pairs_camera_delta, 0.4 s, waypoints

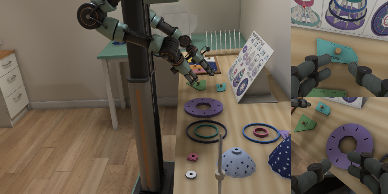R 198 -85 1271, 46 43 78, 51 59 -63, 23, tips 0 -21 146, 12 19 147, -12 19 147. L 373 -136 1608, 66 75 7, -16 23 -96, 24, tips 0 21 146, 12 -20 147, -12 -20 147. Base. Camera 1469, -10 -90 -43

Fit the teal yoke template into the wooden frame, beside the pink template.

R: position x=+0 y=+0 z=+0 grip=+1 thumb thumb_x=+0 thumb_y=+0 thumb_z=+0 index index_x=+0 index_y=+1 index_z=+0 middle middle_x=+0 middle_y=+1 middle_z=+0 | L: position x=+11 y=+10 z=+1 rotation rx=-23.4 ry=-25.3 rz=-2.4 grip=+1 thumb thumb_x=+0 thumb_y=+0 thumb_z=+0 index index_x=+0 index_y=+0 index_z=+0 middle middle_x=+0 middle_y=+0 middle_z=+0 | base forward=+0 left=+0 turn_left=+0.0
